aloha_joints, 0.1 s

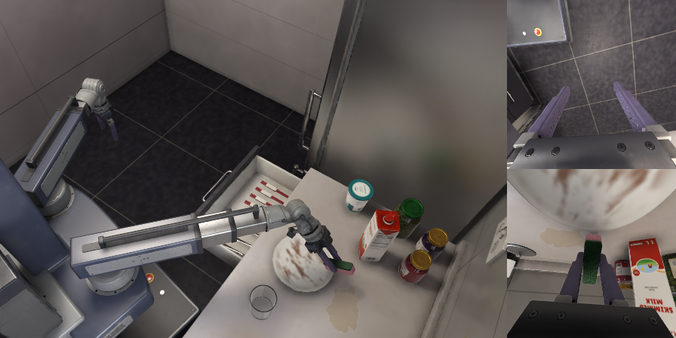R joints 32 78 71 -33 -62 54, 552 -614 256, 15 -66 -74, 98 22 0, 26. L joints 34 2 15 0 -90 -34, 396 404 194, 0 0 -100, 0 100 0, 80. Torso joints 596. Camera -44 -745 1422, 47 39 -79, 68 -73 5
[0.593, 0.002, 0.015, -0.001, -1.571, -0.593, 1.00, 0.553, 0.078, 0.071, -0.575, -1.082, 0.947, 0.32, 0.596]

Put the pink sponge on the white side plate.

[0.593, 0.002, 0.015, -0.001, -1.571, -0.593, 1.00, 0.483, 0.057, 0.051, -0.605, -1.121, 1.012, 0.21, 0.596]
